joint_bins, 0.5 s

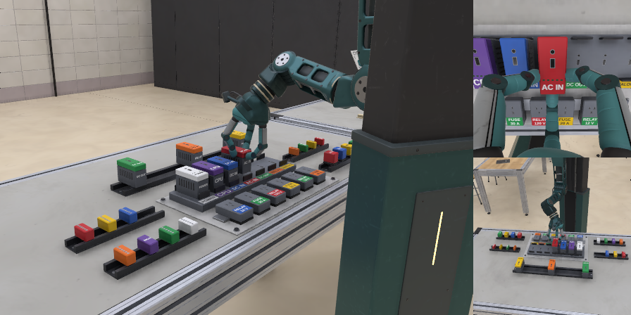R joints -17 -13 113 42 -77 102, 336 161 897, 19 11 -98, 1 -99 -11, 31, tips 0 -25 151, 23 13 151, -16 9 148. Torso joints 811. Base. Camera -704 554 1245, 89 -32 -31, -33 -94 2

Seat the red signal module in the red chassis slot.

126 130 118 126 132 127 27 128 128 128 128 128 128 128 128 128 128 128 128 128
